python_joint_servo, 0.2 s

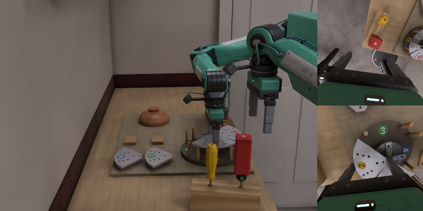R joints 76 2 -88 91 -103 94 -87, 488 124 97, -1 -3 -100, -6 -100 3, 96. L joints 49 74 -26 123 94 -115 44, 430 418 277, 0 0 -100, 0 -100 0, 110. Torso joints 692. Base. Camera 743 1322 635, -5 -95 -32, -100 6 -2
right.servo_j([1.334, 0.028, -1.532, 1.589, -1.805, 1.636, -1.524])
right.gripper.move(0.096)
left.servo_j([0.855, 1.293, -0.462, 2.147, 1.640, -2.013, 0.766])
left.gripper.move(0.110)
torso.move(0.692)
base.move(0.000, 0.000, 0.000)

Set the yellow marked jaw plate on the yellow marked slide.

right.servo_j([1.327, 0.040, -1.527, 1.600, -1.813, 1.616, -1.527])
right.gripper.move(0.085)
left.servo_j([0.854, 1.294, -0.462, 2.146, 1.640, -2.012, 0.765])
